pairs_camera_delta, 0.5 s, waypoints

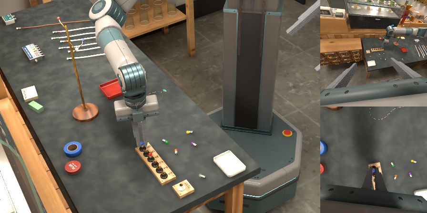R -59 113 1528, 8 77 64, 99 -16 6, 10. L 375 -149 1224, -67 62 40, -37 -75 55, 128. Camera 1898, -8 -77 -64

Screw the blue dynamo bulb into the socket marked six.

R: position x=-1 y=+1 z=-2 rotation rx=+5.2 ry=+54.1 rz=+45.2 grip=-2 | L: position x=+0 y=+0 z=+0 rotation rx=-0.1 ry=+0.0 rz=+0.0
